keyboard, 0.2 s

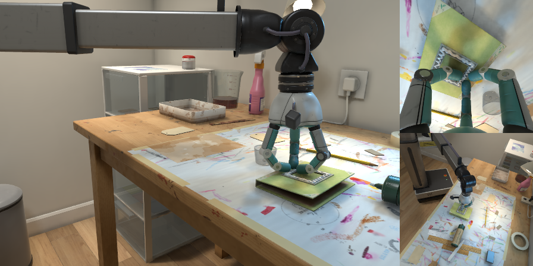R 176 224 539, 5 100 -5, -66 7 75, 12, tips 0 -16 132, 12 6 131, -11 6 131. Camera 241, 0 27 96, 100 -2 0

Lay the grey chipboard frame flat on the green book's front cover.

> z19 thumb 0 -2 0 index 2 1 0 middle -2 1 0
